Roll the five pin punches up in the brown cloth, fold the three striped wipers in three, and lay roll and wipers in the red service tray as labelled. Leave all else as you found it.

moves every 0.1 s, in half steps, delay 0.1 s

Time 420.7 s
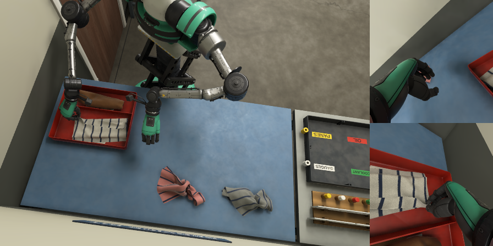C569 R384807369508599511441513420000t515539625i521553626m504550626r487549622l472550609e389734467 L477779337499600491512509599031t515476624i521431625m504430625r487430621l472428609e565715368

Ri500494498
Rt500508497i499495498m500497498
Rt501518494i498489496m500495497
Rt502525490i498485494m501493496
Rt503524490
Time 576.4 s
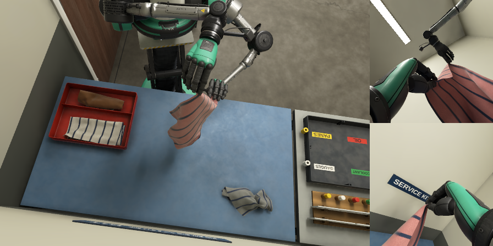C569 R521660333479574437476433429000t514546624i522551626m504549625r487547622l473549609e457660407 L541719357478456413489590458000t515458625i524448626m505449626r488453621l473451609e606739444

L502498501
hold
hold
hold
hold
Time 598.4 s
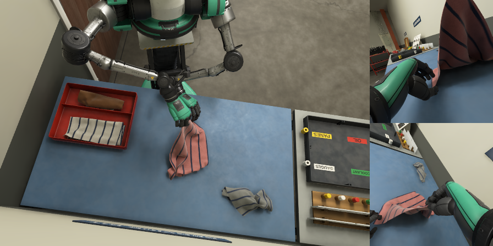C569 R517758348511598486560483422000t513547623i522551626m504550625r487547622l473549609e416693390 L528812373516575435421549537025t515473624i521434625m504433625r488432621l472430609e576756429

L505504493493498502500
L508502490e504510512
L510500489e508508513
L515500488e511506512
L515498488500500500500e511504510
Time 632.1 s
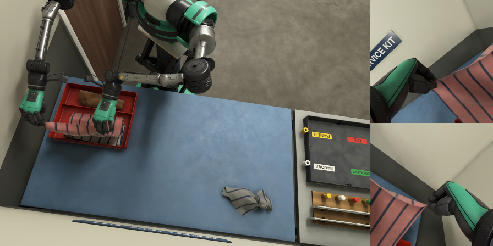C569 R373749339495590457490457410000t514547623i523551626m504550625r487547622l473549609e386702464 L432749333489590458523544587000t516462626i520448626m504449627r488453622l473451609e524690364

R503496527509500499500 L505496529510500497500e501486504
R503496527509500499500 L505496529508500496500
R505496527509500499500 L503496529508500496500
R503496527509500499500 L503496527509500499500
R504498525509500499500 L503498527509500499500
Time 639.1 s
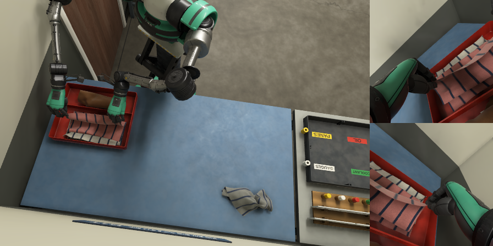C569 R376791366497597478489477403000t514547623i523552626m504550625r487547622l473549609e380711475 L435791361494598479524522594000t516462626i520448626m504449627r488453622l473451609e511705364

R499510491 L500510487498500499500
R500512487497500501500 L500512483497500501500
R500512487 L500512483
R500512489497500501500 L500512483497500501500
R500510489497500501500 L501510485497500501500
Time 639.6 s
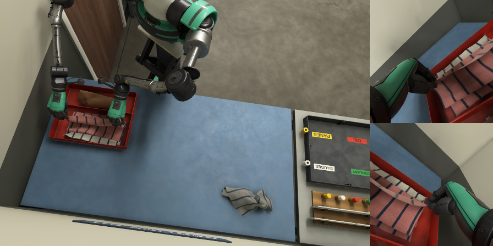C569 R376794363497597476489476404000t514547623i523552626m504550625r487547622l473549609e381714472 L435794357494597477524524594000t516462626i520448626m504449627r488453622l473451609e511707363

R500510487496500501500 L501510485496500501500
R500512487 L500510483
R498512487 L499512485
R498512487497500501500 L499512485497500501500e505518498
R498512487 L500512483e505522498
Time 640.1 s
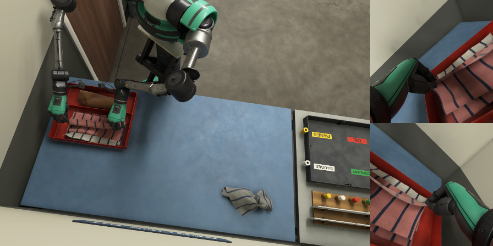C569 R376797360497596474489474404000t514547623i523552626m504550625r487547622l473549609e383717469 L435797353494597475524526593000t516462626i520448626m504449627r488453622l473451609e511710363

R498512489497500501500 L500512483497500501500e505518498
R499508485496500501500 L498510482497500501500e504514499
R501512485 L499512485
R498512487 L499512485497500501500
R498512487498500499500 L499512485
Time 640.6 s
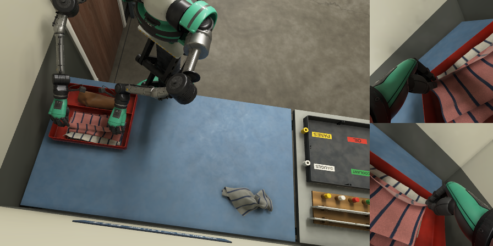C569 R376800356497596471489471405000t514547623i523552626m504550625r487547622l473549609e384720467 L435800349493596473524528593000t516462626i520447626m504449627r488453622l473451609e512713363

R496510486 L499512485497500501500
R499512485497500501500 L499512485
R499512485 L499512485497500501500
R500514489 L499510485e504514499
R498506489497500501500 L500508489498500499500e509518499
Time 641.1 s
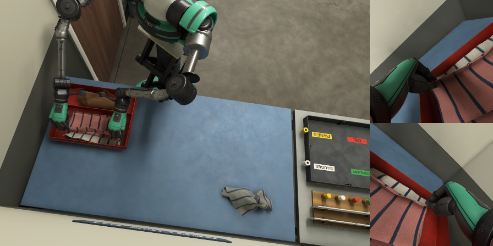C569 R375804353497595470489470405000t514547623i523552626m504550625r487547622l473549609e388721462 L435804345492595471524530592000t516462626i520447626m504449627r488453622l473451609e512715363

R498502493 L500506494e509518499
R499502497
L500500500
hold
R500498500
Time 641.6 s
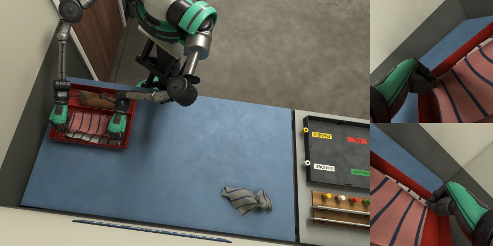C569 R375805351496595469490469406000t514547623i523552626m504550625r487547622l473549609e390722459 L434805343493595470524531592000t516462626i520447626m504449627r488453622l473451609e513719363

Rt503516493 Lt502475490
R501500498501500498500t503510496i498491497m500498498r500502500l499502500 L501500498t501481493i500510496m500505497r500498500l499498501
R499500496t502501499i498496498m500500499r500504500l500504500 L499500496t500490497i500504498m500501498r500496500l499496501
R498498493502502501500t501489501i499508500m500507500r500511500l500510500 L499500496502500501500t499502499i500492501m500492500r500489500l500490500
R500500494t502494501i499503500m500502500r500504500l500504500 L499500496t499498499i500500499m501498499r500495500l500496500
R500500494503500499500t503490501i499508498m500506500r500507500l499507500 L499498496t499504499i500495499m501494499r500493500l500495500
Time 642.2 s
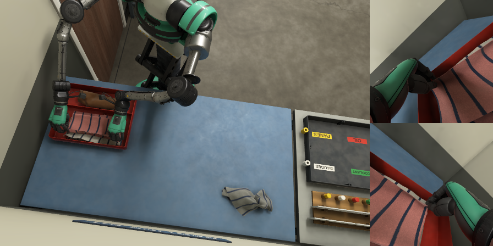C569 R375805350496595470489470405000t513541624i521554626m504554625r487555622l473556609e393719456 L434805343492595471524530592002t515461625i521444626m504445626r488446621l472444609e513719363

R498500495t501491501i500508499m500507500r501507500l500507500e518490479 L499498496503502499500t500507500i500495499m500494499r500493500l500493500
Rt500493500i500506500e509496493 L499500497l500494500
R500502500t500497500r500503500 L501500498500500500500l500495500
Lt500501500
hold
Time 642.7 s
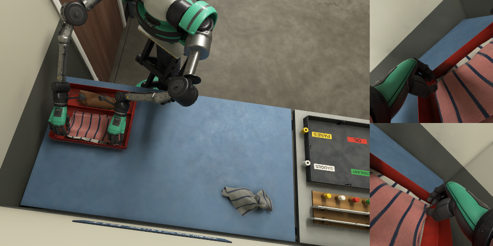C569 R375805349497596471489471405014t515532624i521562625m504561625r488562622l472563609e395718453 L434805342492596472524529592014t515468625i521439625m504439625r488438621l472437609e514718363

hold
R499498496502500501500 L499498497
R497496490l500501500 L498496493503500499500
R498490487502500501500 L500492489
R498486489502500501500m500501500r500501500l500501500 L500488487503500499500t500501500i500499500m500499500r500499500
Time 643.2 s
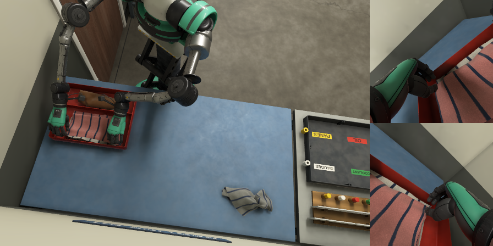C569 R374805348497596472489471405014t515532624i521562626m504561625r487562622l472564609e397717451 L434805341493596472524528593014t515468625i521439625m504439625r488438621l472436609e514718363

R494478492502500501500 L501480490
R493472495t500499500i500501500m500501500r500501500l500501500 L503472492i500499500l501499500
R494470498 L503470497
R497470501i500501500m500501500r500501500l500501500 L504470501t500501500i500499500m500499500r500499500l500499500
R497472501 L503472503
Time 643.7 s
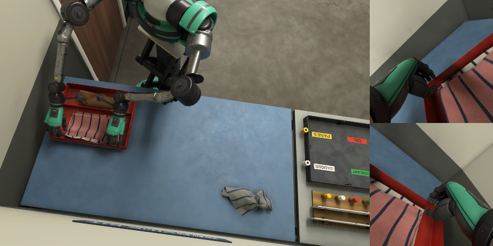C569 R373799346497596473489472404016t515531624i521562626m504562625r487563622l472565609e398715450 L434799339493596473525528593016t515469625i521438625m504438625r488437621l473435609e516715362

R497470503t500499500i500501500m500501500r500501500l500501500 L504472501t500501500i500499500l500499500e505482498
R499472504498500499500 L503472503497500501500t500501500e507480498
R498472506t500499500i500501500m500501500r500501500 L505472504t500501500i500499500m500499500r500499500l500499500
R498472506 L504472506
R500474506499500502500 L504476506
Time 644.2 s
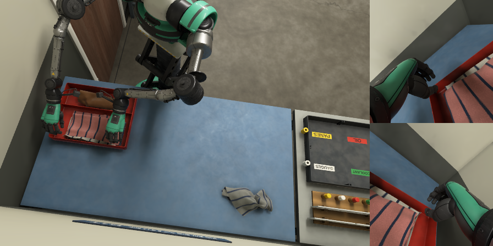C569 R372792347497596472489471405019t515530624i521564626m504564625r487564622l472566609e395709452 L435792339493596472524529593019t515470625i521436625m504436625r488436622l472434609e518711362

R500482506 L504482506
R498488506 L502488505
R499494504 L499492502
hold
hold
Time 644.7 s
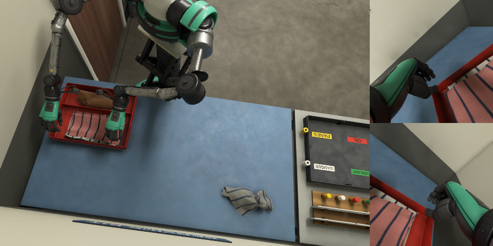C569 R372788348496596471489471405019t515530624i521564626m504564625r487565622l472566609e394705454 L436788340493596472524529593020t515470625i521436625m504436625r488435622l472434609e520709361

hold
B499501499
B497505499
B493510498
B489515497
B485520496
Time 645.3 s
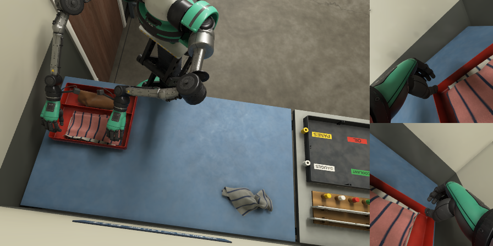C569 R374789349496596472488471405019t515530624i521564626m504564625r487565622l472566609e396704454 L438788340493596472525529593020t515470625i521436625m504436625r488435622l472434609e522709361

R506496500 B482526495
B479530494
B476534493
B473537492
B471540492
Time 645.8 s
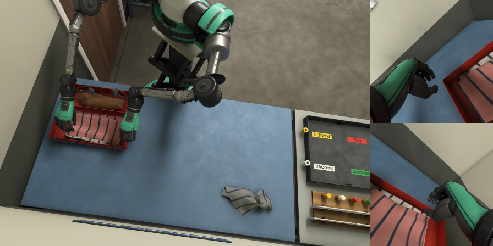C569 R390788349496596472487471405019t515530624i521564626m504564625r487565622l472566609e412704455 L453788340492596472527529592020t515470625i521436625m504436625r488435622l472434609e536709359

B470542491
B469544491
B468545491
B468546491
L502500501 B468546491
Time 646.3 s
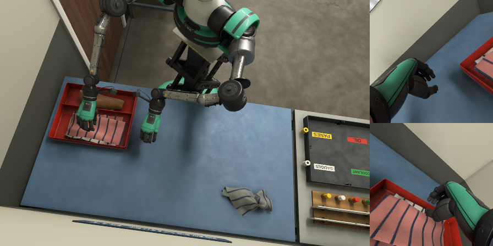C569 R414788350495596472484471406019t515530624i521564626m504564625r487565622l472566609e439704455 L477788339491596473530529591020t515470625i521436625m504436625r488435622l472434609e560709355

B469545491
B469542491
B471540491
B473538492
B476535493
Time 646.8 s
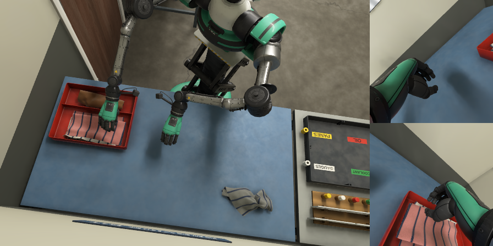C569 R438788351493596472481471406019t515530624i521564626m504564625r487565622l472566609e466704454 L500788337490596473532529590020t515470625i521436625m504436625r488435622l472434609e584709351

B478530494
B481526495
B485521496
B489517497
B492511498
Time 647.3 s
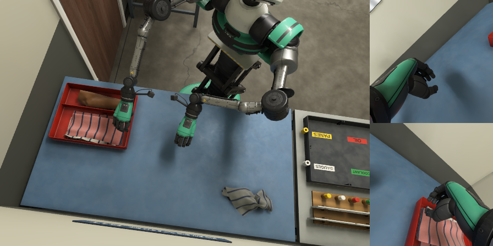C569 R453788350493596472479471407019t515530624i521564626m504564625r487565622l472566609e486704453 L516788335489596473534529589020t515470625i521436625m504436625r488435622l472434609e601709347

B495506499
hold
hold
hold
hold
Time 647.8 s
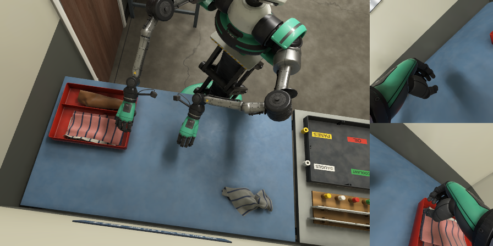C569 R454788350493596472478471407019t515530624i521564626m504564625r487565622l472566609e488704453 L517788335490596473534529589020t515470625i521436625m504436625r488435622l472434609e603709347

hold
hold
hold
hold
L500500500l500499500
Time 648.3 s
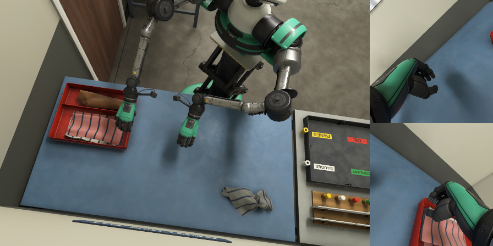C569 R455788350493596472478471407019t515530624i521564626m504564625r487565622l472566609e488704453 L517788335490596473534529589020t515470625i521436625m504436625r488435622l472434609e603709347

L506498494t500501500
L518496485t500502500i500498500m500498500r500498500l500498500
L532492469503502499500
L544492458505502498500t500502500i500498500m500498500r500498500l500498500
L553492451505502498500e567486490
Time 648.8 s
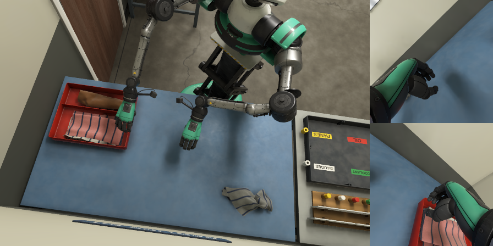C569 R454788350493596472478471407019t515530624i521564626m504564625r487565622l472566609e488704453 L521787331490596474535528589023t515472625i521434625m504434625r488434622l472432609e607709346

L556492450505502498500t500502500i500498500m500498500r500498500l500498500e566486493
L555492447505502498500e567490496
L554494449504502499500t501502500i500498500m500498500r500498500l500498500e566494500
L556498450504502499500e567504502
L556494450505502498500t500501500i500499500e570510505
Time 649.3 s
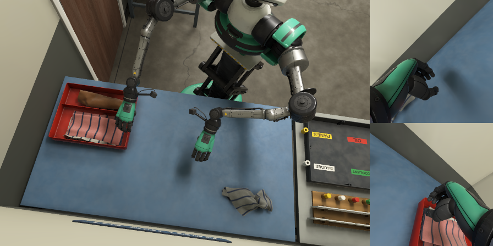C569 R454788350493596472478471407019t515530624i521564626m504564625r487565622l472566609e488705453 L536786318491597479537523590028t515475625i521432625m504432625r487431622l472429609e624707344

L558500450505502498500
L556498450505502498500
L558502450505502498500
L558502450505502498500
L557504452505504498500
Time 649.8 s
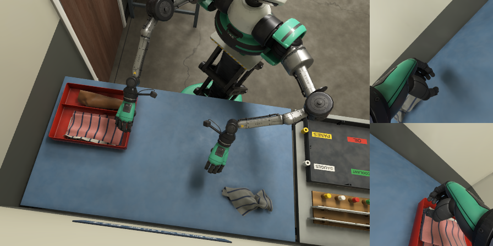C569 R455788350493596472478471407019t515530624i521564626m504564625r487565622l472566609e488704453 L551786305493598484540518590029t515475625i521431625m504431625r487431622l472429609e641709347

L557504452505504498500
L557506452506504496500
L557508452506502496500
L557510452505502498500
L559510453505502498500
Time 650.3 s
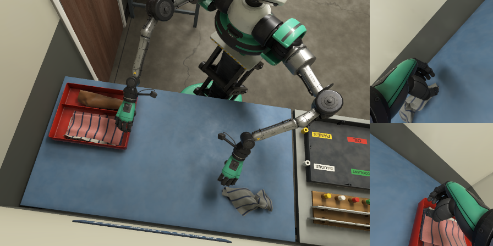C569 R455788350493596472478471407019t515530624i521564626m504564625r487565622l472566609e488704453 L565788293495599489543512590029t515475625i521431625m504431625r487431622l472429609e651710350

L558510455505504498500
L552510459505504498500
L540510470505502498500
L526506481
L512502491
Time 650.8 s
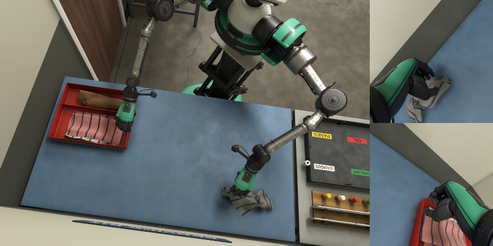C569 R455788350493596472478471407019t515530624i521564626m504564625r487565622l472566609e488704453 L578791284497600494545507589029t515475625i521431625m504431625r487431622l472429609e656711353

hold
L500498500
hold
Lt500501500m500499500l500499500
L505500493500498500500
L509500486502496501500i500499500r500499500
L517502474503492499500
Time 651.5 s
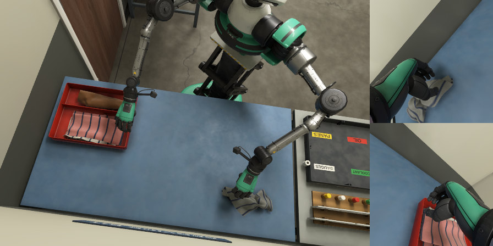C569 R455788350493596472478471407019t515530624i521564626m504564625r487565622l472566609e488704453 L580791282497600494544507589030t515476625i521431625m504430625r487431622l472428609e657711353

L523504466503490499500
L527508461503488499500
L527512459504486499500t500501500
L527514461504486499500
L523514464503486499500
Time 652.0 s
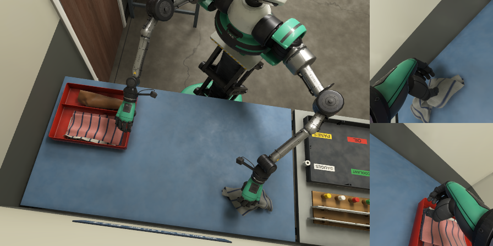C569 R455788350493596472479471407019t515530624i521564626m504564625r487565622l472566609e488704453 L586793273498600497535504594031t515476625i521430625m504430625r487430622l472428609e653711351

L522518467503486499500
L519520469503486499500e469498487
L519526469503488499500e468502489
L517530470501490498500
L515538476501490498500
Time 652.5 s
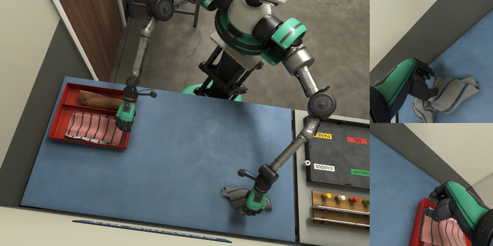C569 R454788350493596472478471407019t515530624i521564626m504564625r487565622l472566609e488704453 L592798264499600499524501597032t515477625i521430625m504430625r487430622l472428609e647712348

L512538479500490500500
L510530484500492500500
L506520489500494500500
L502508494
hold
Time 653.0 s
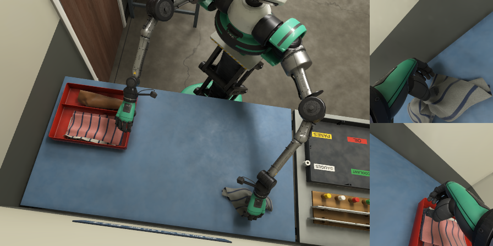C569 R455788350493596472478471407019t515530624i521564626m504564625r487565622l472566609e488704453 L594806260500600500517500599032t515477625i521430625m504430625r487430622l472428609e640716346

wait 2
L499500497
L498500495
L494502492
L495506490
L496508492
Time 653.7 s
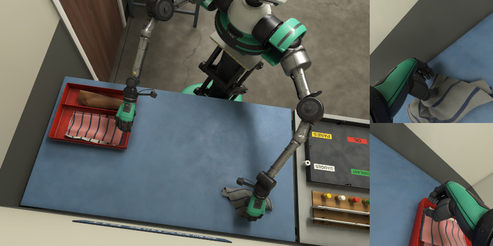C569 R455788350493596472478471407019t515530624i521564626m504564625r487565622l472566609e488704453 L594807259500600500517500599032t515477625i521430625m504430625r487430622l472428609e638717346

L498510495
L499512496
L499514497
L499516497
L498518499
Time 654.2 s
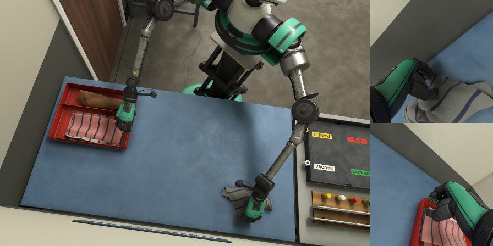C569 R455788350493596472478471407019t515530624i521564626m504564625r487565622l472566609e488704453 L593810257500600500517500599032t515477625i521430625m504430625r487430622l472428609e634719346

L500514500
L500508500
hold
L500502500
hold
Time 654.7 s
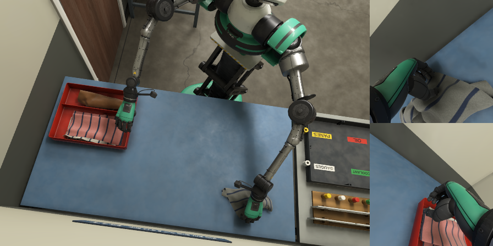C569 R455788350493596472478471407019t515530624i521564626m504564625r487565622l472566609e488704453 L593813257500600500517500599032t515477624i521430625m504430625r487430622l472428609e632721346

hold
hold
L500502500i500499500m500499500r500499500l500499500
L501504498t500501500m500498500l500498500
L499506497i500499500r500499500
L499506497r500499500
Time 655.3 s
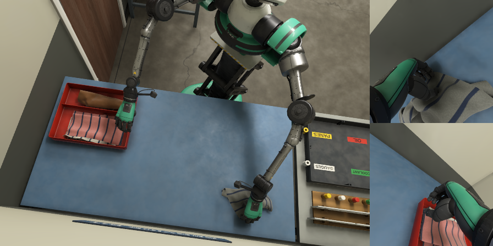C569 R455788350493596472478471407019t515530624i521564626m504564625r487565622l472566609e488704453 L593814257500600500517500599033t515477624i521429625m504429625r487429622l472427609e632722346

L499506497
hold
hold
L502498501501500498500
hold
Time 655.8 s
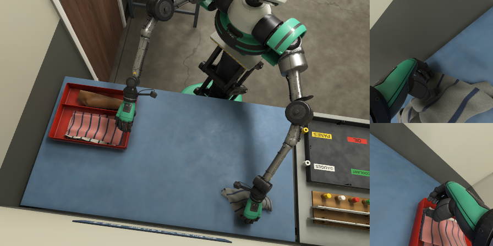C569 R455788350493596472478471407019t515530624i521564626m504564625r487565622l472566609e488704453 L593815256500600500517500599034t515477624i521429625m504428625r487428622l472426609e630723346

Lt501501500
hold
L500500500
L498502499
L498506499499500502500
L498508499
L499508502t500499500
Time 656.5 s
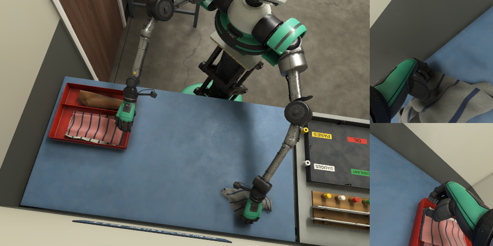C569 R455788350493596472478471407019t515530624i521564626m504564625r487565622l472566609e488704453 L593815256500600500517500599035t515479624i521429625m504428625r487428622l472426609e630724346

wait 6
Lt502499500
hold
hold
Lt501497500i500501500m500501500r500505500l500505500
L500508500t501490498i500505499m500503499r500506500l500506500
Lt502483496i499509498m501505499
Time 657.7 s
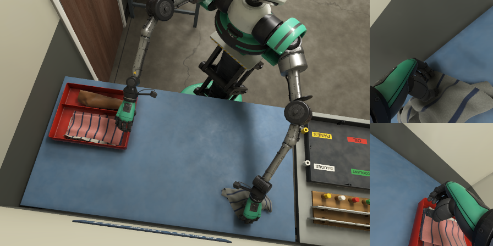C569 R455788350493596472478471407019t515530624i521564626m504564625r487565622l472566609e488704453 L593815256500600500517500599033t514477624i521430625m504429625r487431622l472429609e630724346

Lt502483496i499508498m501505499r500503500
Lt502485496i500508498m500505499r500502500l500502500
L502506501t501493498i500505499r500503500l500503500
Lt500501501i500501501r500503500l501504500
L501506503t499506502i500498501m500500501r500503500l501504500
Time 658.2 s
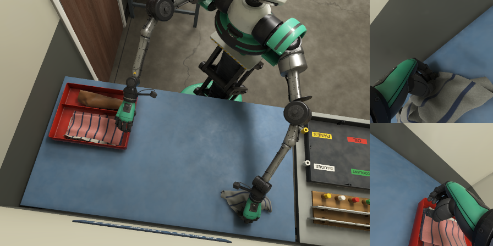C569 R454788350493596472478471407019t515530624i521564626m504564625r487565622l472566609e488704453 L593816256500600500517500598003t517457619i521441623m504436623r487436622l472434609e629724346

Lt499507503i500498501r500503500
Lt499507502i500497501m500500501l500502500
L502508501t499506502
Li500496502r500501500
Lt500505502m500498502
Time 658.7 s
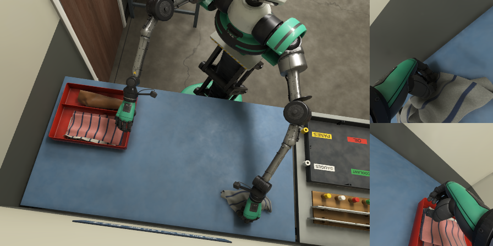C569 R455788350493596472478471407019t515530624i521564626m504564625r487565622l472566609e488704453 L593816256499600499517501599011t516464622i521440624m504437624r487440622l473438609e629725346

Lt500506502i500496501m500498501r500497500l500497500
Lr500496500l500496500
L501508503t500505502m500499501r500496500l500496500
Lt500502501r500502500l500502500
Lt500495499i500503500m500501500r500504500l500504500
Lt501488496i500507498m500503499
